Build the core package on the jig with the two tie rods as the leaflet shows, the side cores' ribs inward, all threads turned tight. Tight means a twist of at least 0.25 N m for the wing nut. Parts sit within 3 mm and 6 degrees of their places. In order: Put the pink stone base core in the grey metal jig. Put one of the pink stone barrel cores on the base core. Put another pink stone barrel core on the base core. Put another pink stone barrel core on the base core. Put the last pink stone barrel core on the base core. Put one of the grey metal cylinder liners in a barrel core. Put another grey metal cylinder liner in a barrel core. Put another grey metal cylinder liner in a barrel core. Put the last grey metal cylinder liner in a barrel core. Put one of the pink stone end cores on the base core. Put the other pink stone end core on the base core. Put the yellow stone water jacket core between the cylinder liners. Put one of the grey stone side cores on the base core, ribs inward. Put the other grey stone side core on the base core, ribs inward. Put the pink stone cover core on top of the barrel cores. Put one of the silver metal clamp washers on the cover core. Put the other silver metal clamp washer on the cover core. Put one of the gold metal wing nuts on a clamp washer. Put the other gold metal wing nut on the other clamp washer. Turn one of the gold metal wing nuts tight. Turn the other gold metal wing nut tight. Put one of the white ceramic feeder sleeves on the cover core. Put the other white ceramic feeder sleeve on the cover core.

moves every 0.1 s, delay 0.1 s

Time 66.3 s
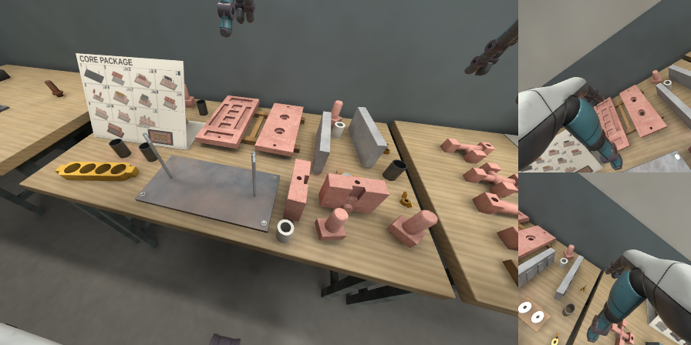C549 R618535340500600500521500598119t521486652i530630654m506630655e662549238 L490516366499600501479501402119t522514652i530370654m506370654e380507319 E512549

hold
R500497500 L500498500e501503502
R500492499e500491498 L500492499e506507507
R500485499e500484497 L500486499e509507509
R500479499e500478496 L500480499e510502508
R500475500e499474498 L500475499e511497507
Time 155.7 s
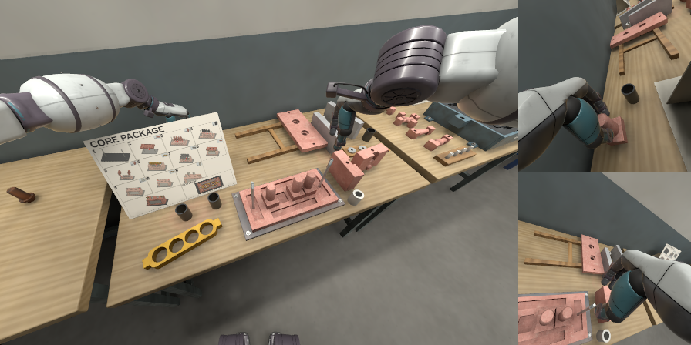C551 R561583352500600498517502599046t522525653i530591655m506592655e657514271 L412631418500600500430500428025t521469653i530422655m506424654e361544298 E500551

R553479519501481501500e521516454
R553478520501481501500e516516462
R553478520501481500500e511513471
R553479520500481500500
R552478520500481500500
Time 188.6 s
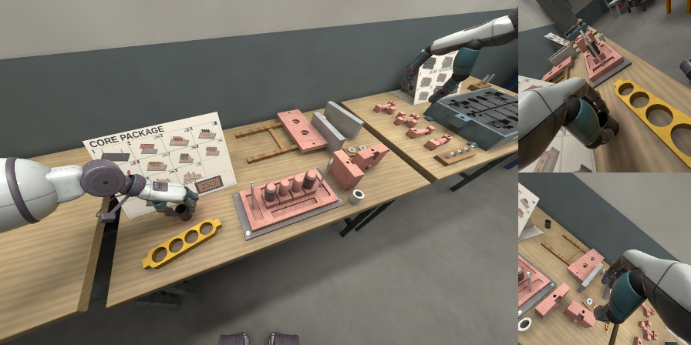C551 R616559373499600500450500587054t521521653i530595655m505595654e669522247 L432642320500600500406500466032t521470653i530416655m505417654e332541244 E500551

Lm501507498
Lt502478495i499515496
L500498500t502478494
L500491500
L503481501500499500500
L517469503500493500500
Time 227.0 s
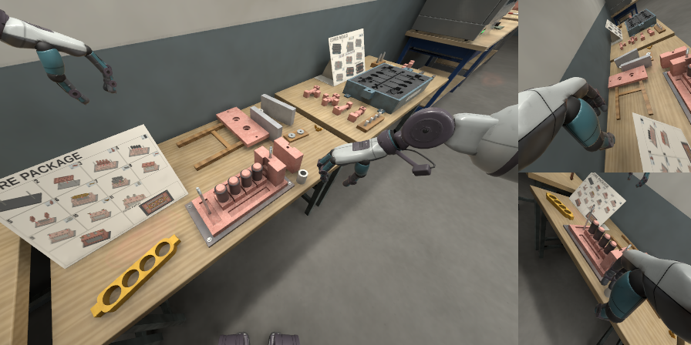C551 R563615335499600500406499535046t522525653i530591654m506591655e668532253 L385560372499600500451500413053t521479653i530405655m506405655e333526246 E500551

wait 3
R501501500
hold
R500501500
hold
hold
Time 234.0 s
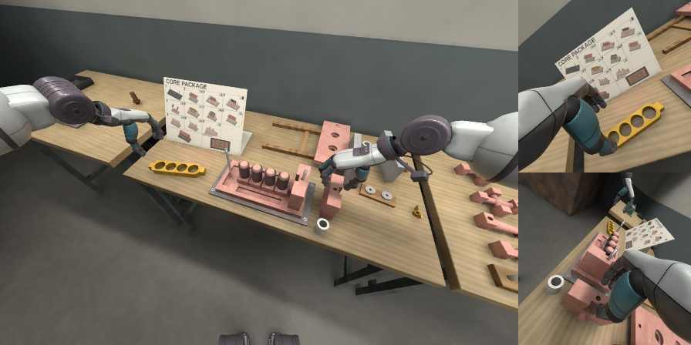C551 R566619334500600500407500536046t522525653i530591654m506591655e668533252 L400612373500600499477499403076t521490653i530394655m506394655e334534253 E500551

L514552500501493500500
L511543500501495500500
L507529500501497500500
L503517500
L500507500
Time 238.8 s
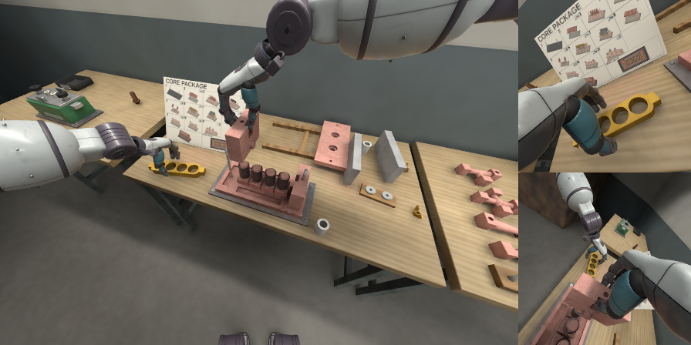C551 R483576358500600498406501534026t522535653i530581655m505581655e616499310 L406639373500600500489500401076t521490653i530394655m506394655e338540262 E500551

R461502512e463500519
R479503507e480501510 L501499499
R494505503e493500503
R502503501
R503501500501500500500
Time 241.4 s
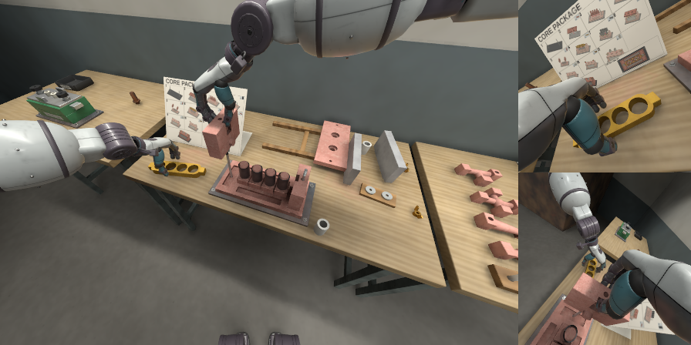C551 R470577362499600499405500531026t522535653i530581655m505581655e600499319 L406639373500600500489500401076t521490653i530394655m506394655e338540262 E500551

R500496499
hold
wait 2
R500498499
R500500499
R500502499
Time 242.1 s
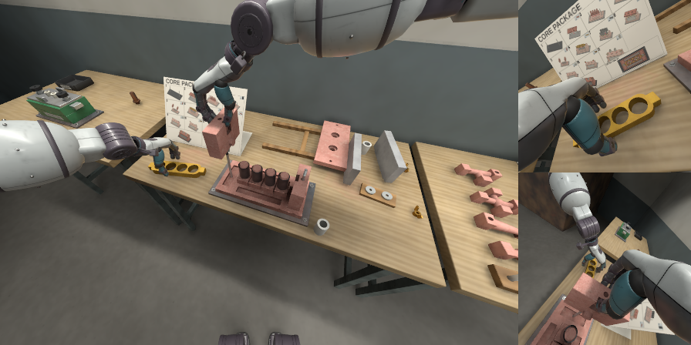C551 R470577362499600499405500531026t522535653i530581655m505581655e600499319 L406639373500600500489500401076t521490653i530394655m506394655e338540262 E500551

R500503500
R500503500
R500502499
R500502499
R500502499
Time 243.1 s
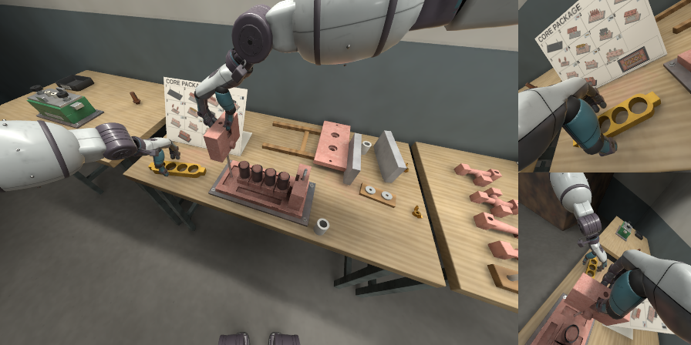C551 R470580362499600499405500531026t522535653i530581655m505581655e600501320 L406639374500600500489500401076t521490653i530394655m506394655e338540262 E500551

hold
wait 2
R500495500
R500493500
R500491500
R500492499
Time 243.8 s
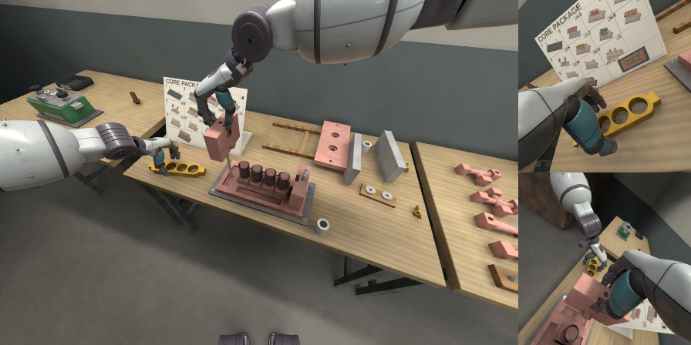C551 R470580362499600499405500531026t522535653i530581655m505581655e600501320 L406639373500600500489500401076t521490653i530394655m506394655e338540262 E500551

R500494499
R500495499
hold
hold
hold
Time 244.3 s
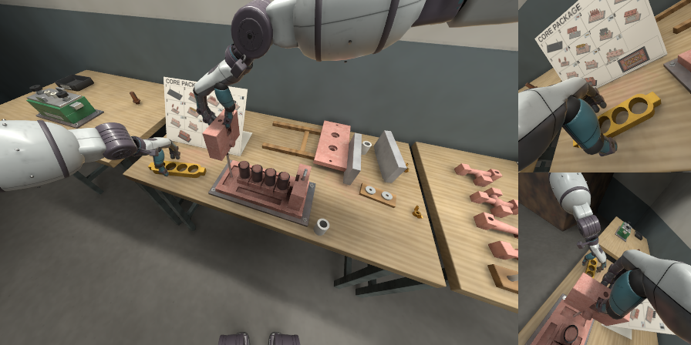C551 R470578362499600499405500531026t522535653i530581655m505581655e601500319 L406639373500600500489500401076t521490653i530394655m506394655e338540262 E500551

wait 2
R500498499
R501500500500500499500
R501502500
R500502500
R500502499
R500502499
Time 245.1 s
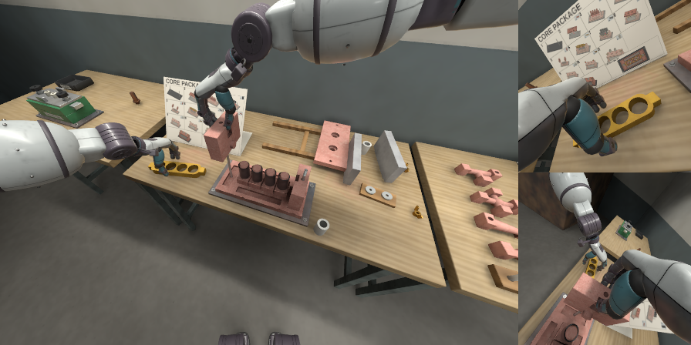C551 R470580362500600499405500531026t522535653i530581655m505581655e600501320 L406639373500600500489500401076t521490653i530394655m506394655e338540262 E500551

R500502499
R500497500
hold
hold
hold
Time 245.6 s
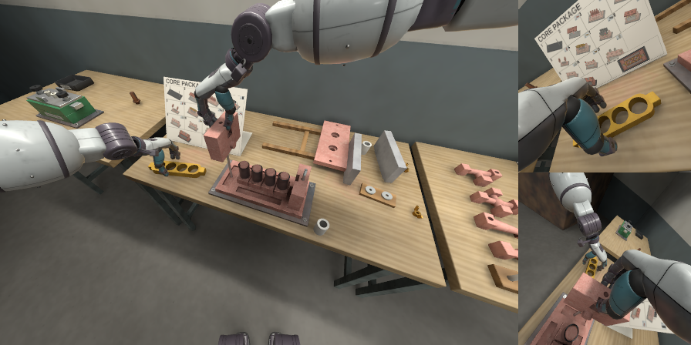C551 R470580362500600499405501531026t522535653i530581655m505581655e600501320 L406639373500600500489500401076t521490653i530394655m506394655e338540262 E500551

hold
hold
R500495499
R500492499
R500491499
R500492499
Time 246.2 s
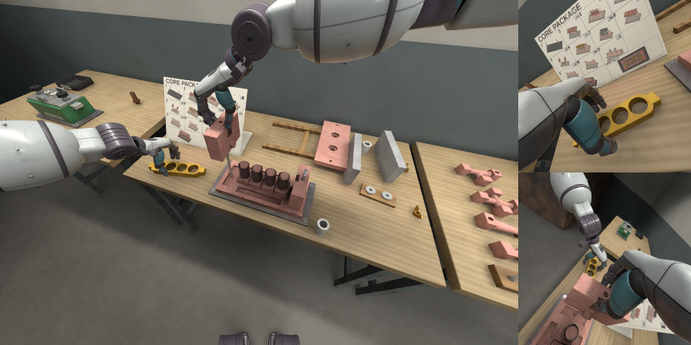C551 R470579362500600499405500531026t522535653i530581655m505581655e600501320 L406639373500600500489500401076t521490653i530394655m506394655e338540262 E500551

hold
R500495500
hold
hold
hold
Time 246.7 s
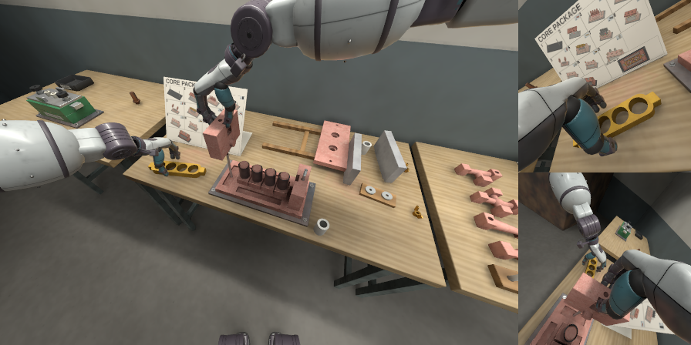C551 R470578362500600499405500531026t522535653i530581655m505581655e601501320 L406639373500600500489500401076t521490653i530394655m506394655e338540262 E500551

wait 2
R500498499
R500500500
R500502500
R500502500
R500503499
R500503499
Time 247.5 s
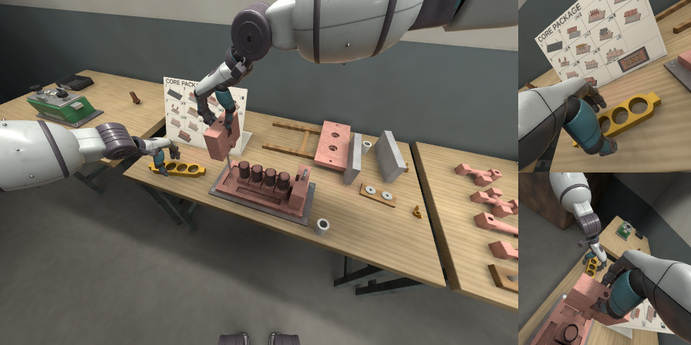C551 R470580362500600499405500531026t522535653i530581655m505581655e600502320 L406639373500600500489500401076t521490653i530394655m506394655e338540262 E500551

R501502499
R500497500
hold
hold
hold
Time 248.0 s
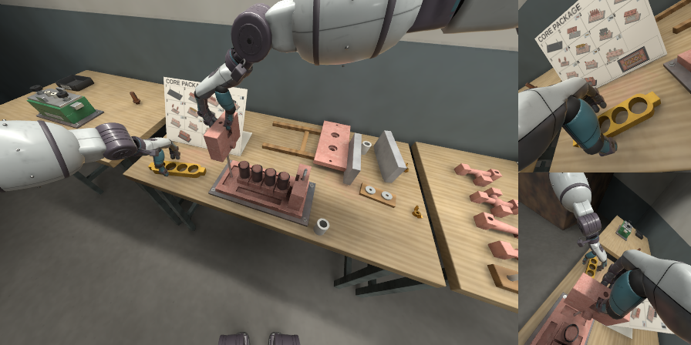C551 R470580362500600499405500531026t522535653i530581655m505581655e600502320 L406639373500600500489500401076t521490653i530394655m506394655e338540262 E500551

hold
hold
R501495499
R501493499
R500491500
R500492500
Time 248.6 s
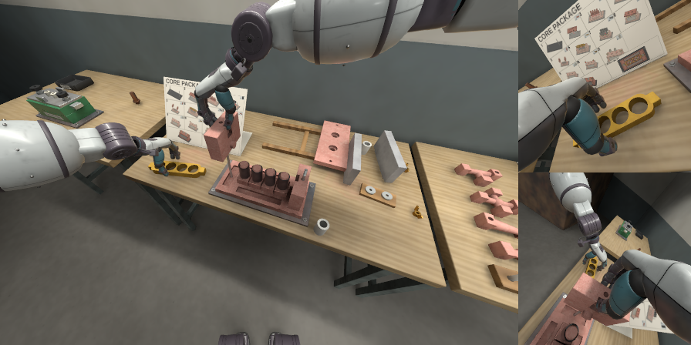C551 R470580362500600499405501531026t522535653i530581655m505581655e601502320 L406639373500600500489500401076t521490653i530394655m506394655e338540262 E500551

R500494499
R500495499
hold
hold
hold
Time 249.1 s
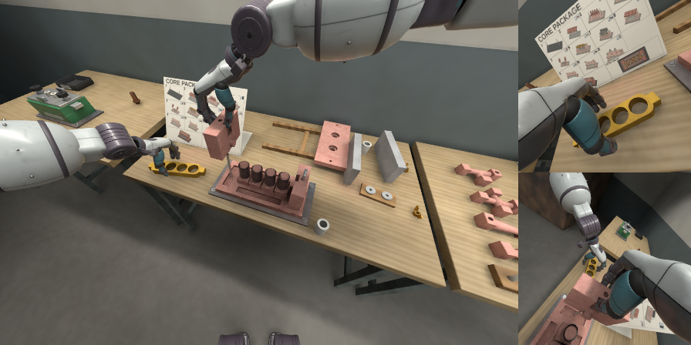C551 R470578362500600499405500531026t522535653i530581655m505581655e601502320 L406639373500600500489500401076t521490653i530394655m506394655e338540262 E500551

hold
hold
R499498499500500501500
R499499498
R499501497
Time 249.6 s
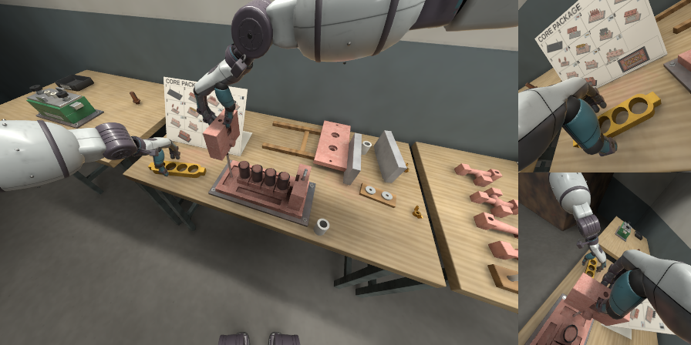C551 R470579362499600499405500531026t522535653i530581655m505581655e601502320 L406639374500600500489500401076t521490653i530394655m506394655e338540262 E500551

R500502498500501500500
R500503499
R500503499
R500502499
R500497500
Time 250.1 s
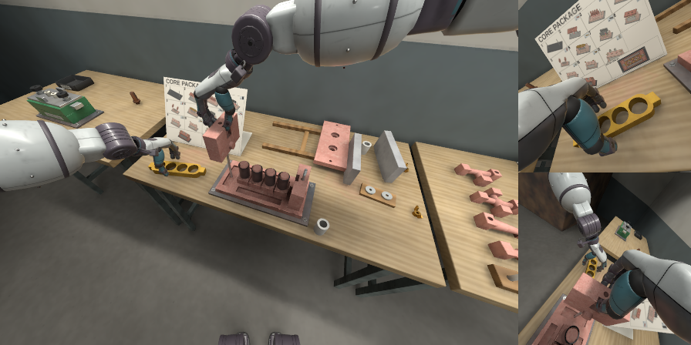C551 R469580361499600499405499532026t522535653i530581655m505581655e601503320 L406639374500600500489500401076t521490653i530394655m506394655e338540263 E500551

hold
hold
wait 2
Rt501528491i499482494m501490496
hold
R501496499
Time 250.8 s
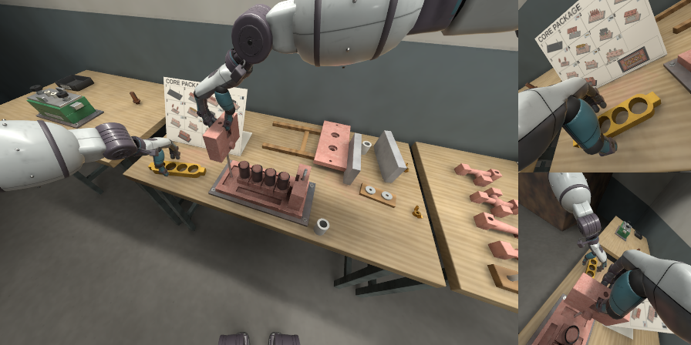C551 R469580361499600499405499532026t522535653i530581655m506581655e601503320 L406639374500600500489500401076t521490653i530394655m506394655e338540262 E500551

R501493499
R500492500
R500492500
R500493499
hold
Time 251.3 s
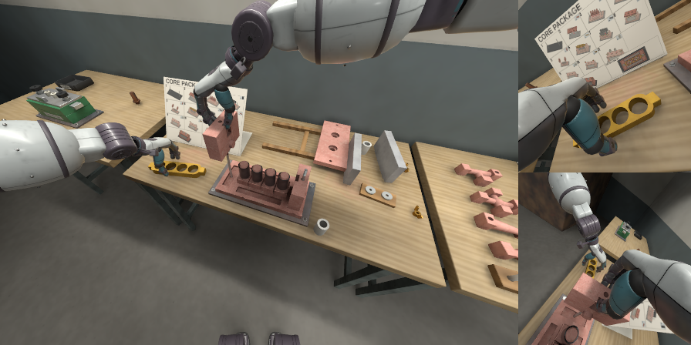C551 R470579361499600499405499532026t521535653i529581654m506581655e601503320 L406639373500600500489500401076t521490653i530394655m506394655e338540262 E500551

hold
hold
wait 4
R501499500500500499500
R501501501
R501502500500499499500
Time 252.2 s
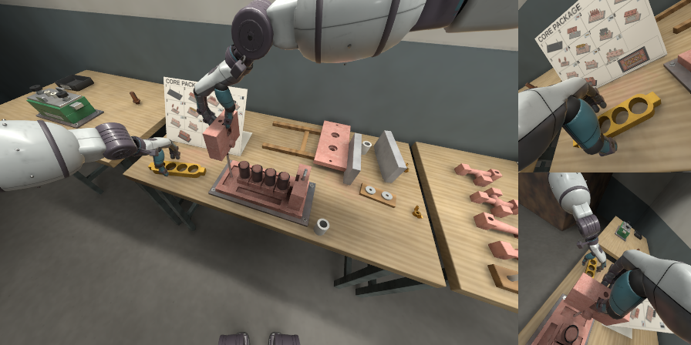C551 R470579361500600499405500532026t521535653i529581654m506581655e601502320 L406639374500600500489500401076t521490653i530394655m506394655e338540262 E500551

R500502500
R500502499
R500502499
hold
R500497500
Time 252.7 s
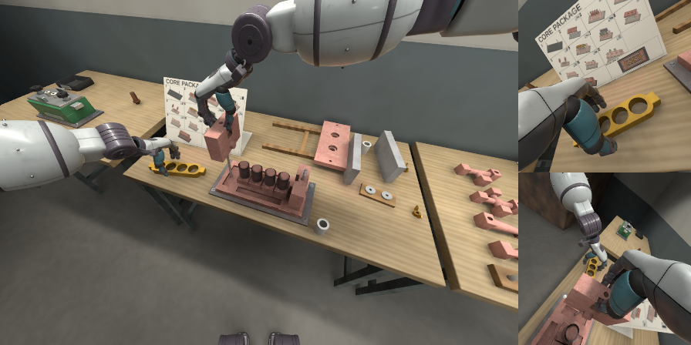C551 R470580362500600499405500531026t521535653i529581654m506581655e601504321 L406639374500600500489500401076t521490653i530394655m506394655e338540263 E500551

hold
hold
hold
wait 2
R500495500
R500492500
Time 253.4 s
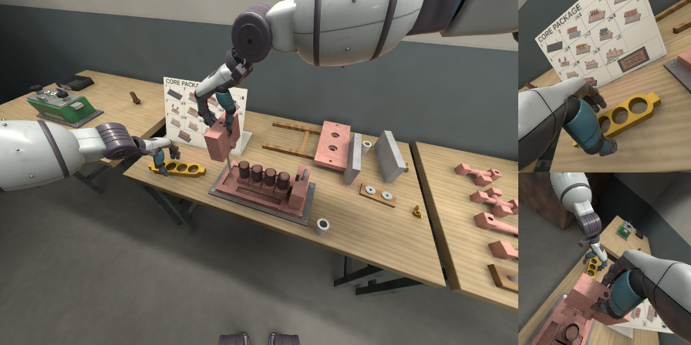C551 R470580362500600499405501531026t521535653i529581654m506581655e601504321 L406639374500600500489500401076t521490653i530394655m506394655e338540262 E500551

R500491500
R500492499
R500494499
hold
hold
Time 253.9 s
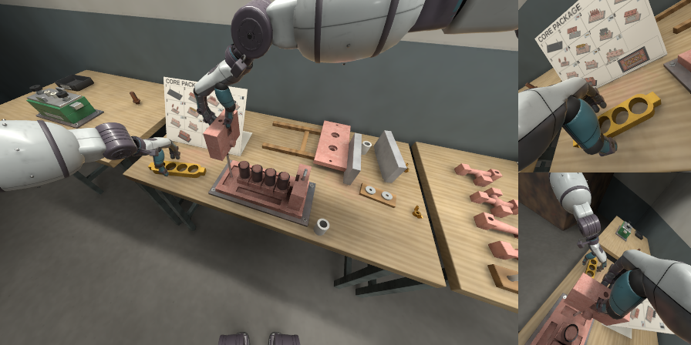C551 R470578362500600499405500531026t521535653i529581654m506581655e601503320 L406639374500600500489500401076t521490653i530394655m506394655e338540262 E500551

hold
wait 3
R500497499
R498499500500501500500
R498501500
R499503500
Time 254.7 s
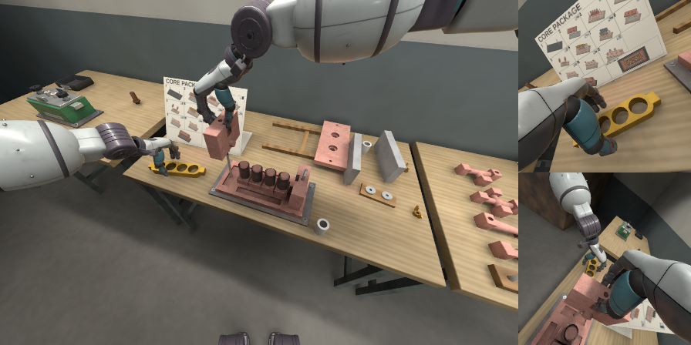C551 R470579362500600499405500532026t521535653i529581654m506581655e601503320 L406639374500600500489500401076t521490653i530394655m506394655e338540262 E500551

R500503499
R500502499
R500502499
hold
R500497500
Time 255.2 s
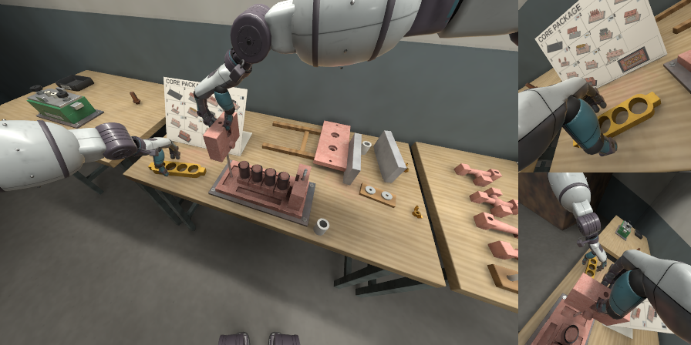C551 R469580362500600499405500532026t521535653i529581654m506581655e601504321 L406639374500600500489500401076t521490653i530394655m506394655e338540263 E500551

hold
hold
hold
hold
hold
hold
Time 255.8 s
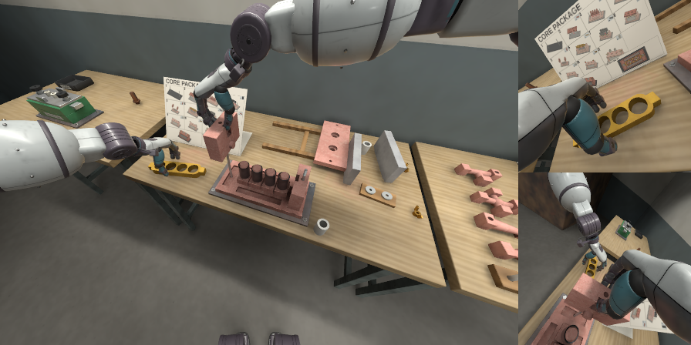C551 R469580362500600499405500532026t521535653i529581654m506581655e601504321 L406639374500600500489500401076t521490653i530394655m506394655e338540262 E500551

hold
R501498499
hold
R501498500
R501499500
hold
R501499500
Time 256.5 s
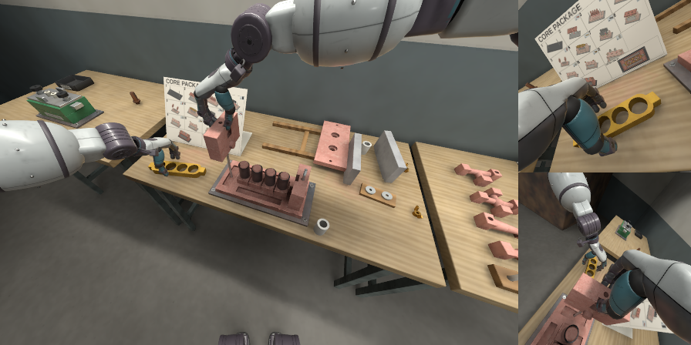C551 R470580362500600499405500532026t521535653i529581654m506581655e601504321 L406639374500600500489500401076t521490653i530394655m506394655e338540262 E500551

R501499500
R501500500
R501502499
R500504499t503528491i500482494m500490497
R500506500
R501497501
hold
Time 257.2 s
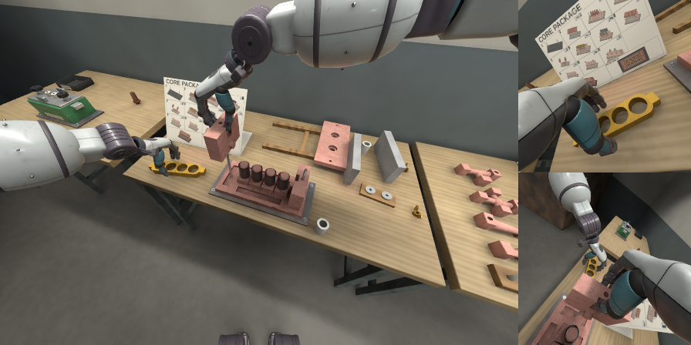C551 R469581362499600499405500532026t522535653i529581654m505581655e601505321 L406639374500600500489500401076t521490653i530394655m506394655e338540263 E500551

hold
hold
hold
hold
L500489500500503500500
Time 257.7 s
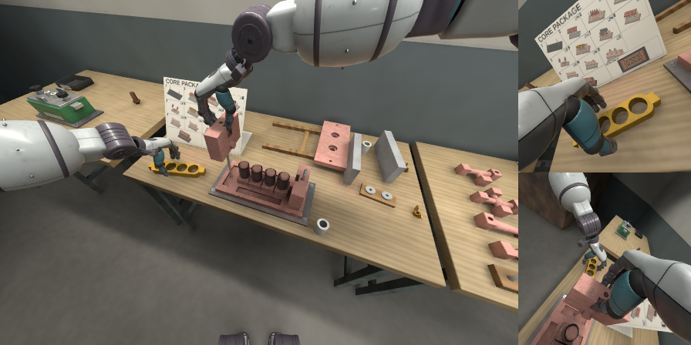C551 R470580362500600499405500532026t522534653i529581654m505581655e601505321 L406639374500600500489500401076t521490653i530394655m506394655e338540262 E500551

L500477500500506500500
L500461500500510500500
L500453499500513500500
L500447500500514500500e495484487
L500447500500514499500e497485490
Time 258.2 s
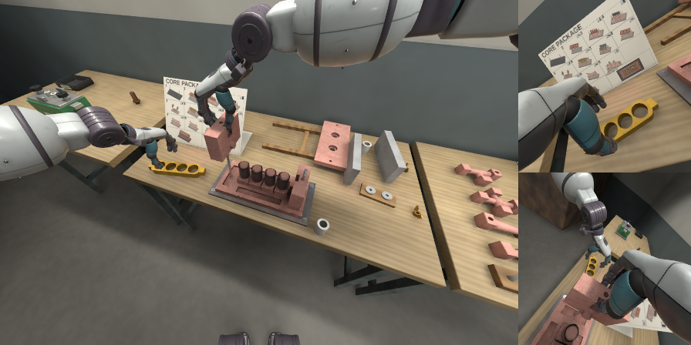C551 R470580362500600499405500532026t522534653i529581654m505581655e601505321 L406625374500600500475500403076t521490653i530394655m506394655e336536258 E500551

L500448500499513499500e498487493
L500453500499512500500e498490494
L500466500499509500500e500493499
L500477500500506500500
L500489500
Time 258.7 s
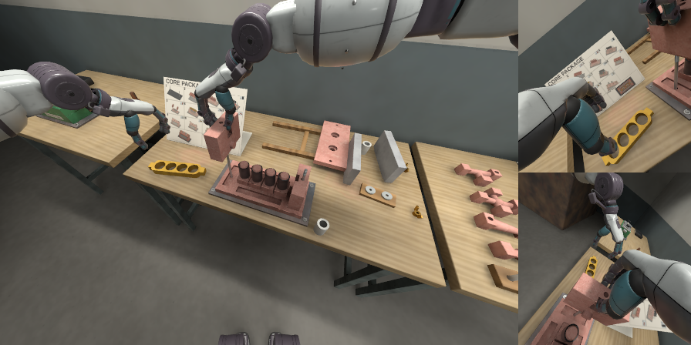C551 R470580362500600499405500532026t522534653i529581654m505581655e601505321 L406600373500600500455500411076t521490653i530394655m506394655e335530254 E500551

hold
hold
hold
R500496499
R500495499500500499500
R498494500501500499500
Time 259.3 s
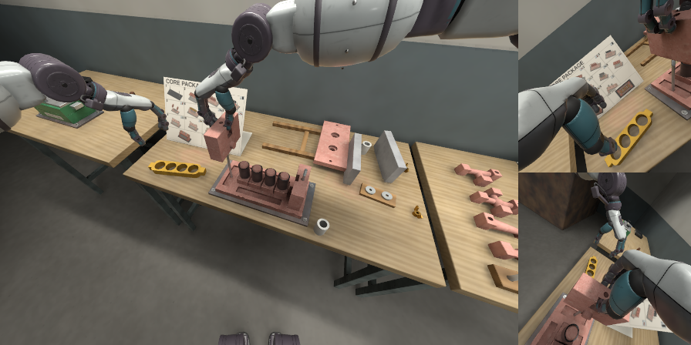C551 R470580362500600499405501532026t522534653i529581654m505581655e601505321 L406598373500600500453500412076t521490653i530394655m506394655e335530254 E500551

R497493501502500499500
hold
hold
R500497499500500499500
hold
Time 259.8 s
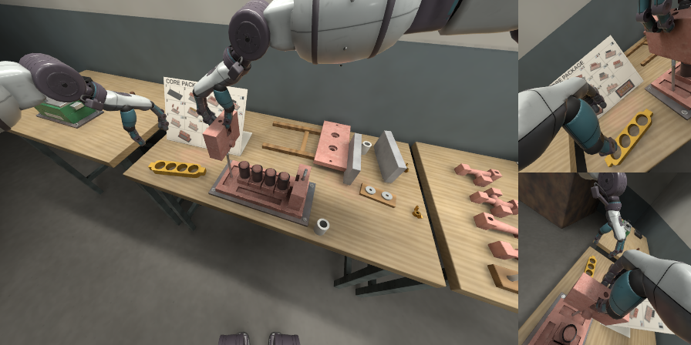C551 R469579362501600500405501532026t522534653i529581654m505581655e600503321 L406598373500600500453500412076t521490653i530394655m506394655e335530254 E500551

hold
hold
R500498499
R501500500
R501502500
R500502500
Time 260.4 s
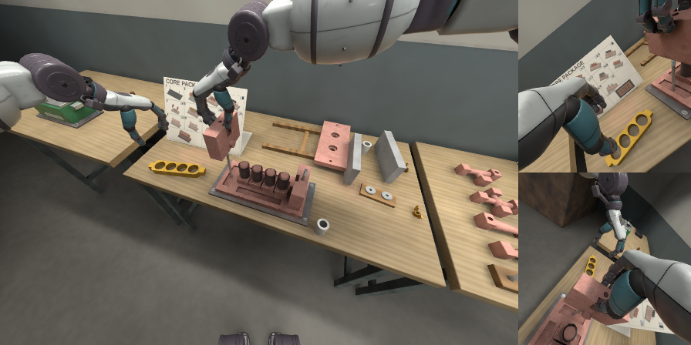C551 R469580362502600500405502532026t522534653i529581654m505581655e600504321 L406598373500600500453500412076t521490653i530394655m506394655e335530254 E500551

R500501499
R500501499
hold
hold
hold
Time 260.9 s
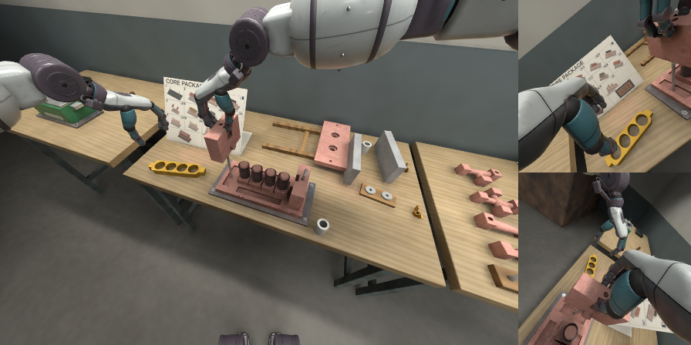C551 R469582362502600500405502532026t522534653i529581654m505581655e600505321 L406598373500600500453500412076t521490653i530394655m506394655e335530254 E500551

hold
hold
R500506499e499502501
R500516499500499500500e497506503
R500528499e497513505
R500534500e496516506
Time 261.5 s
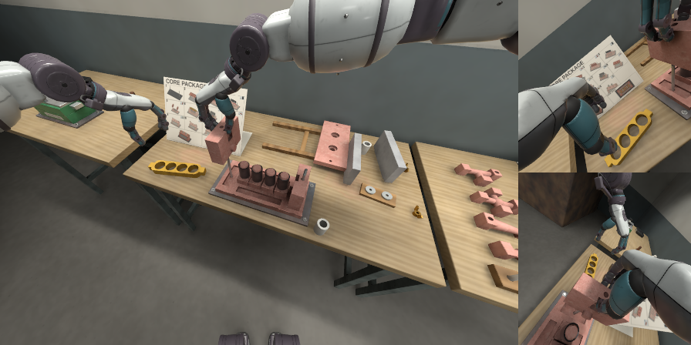C551 R469586362502600500405502532026t522534653i529581654m505581655e600506322 L406598373500600500453500412076t521490653i530394655m506394655e335530254 E500551

R501541500e496516506
R500540500e496515506
R500539499t501528491i500482494e495518506 Le501501500
R500538498e495520506 L500500499
R500529499501500500500e494516505
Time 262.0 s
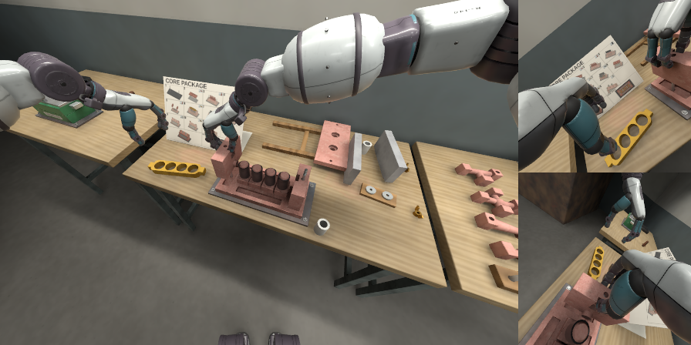C551 R469607362502600500405502531026t522534653i529581654m505581655e597516325 L406597373500600500453500412076t521490653i530394655m506394655e335530253 E500551

R500523499e495513504
R500514499e497507502 Le500497501
R500508499e498503501
R501504499e497501501
R501503499
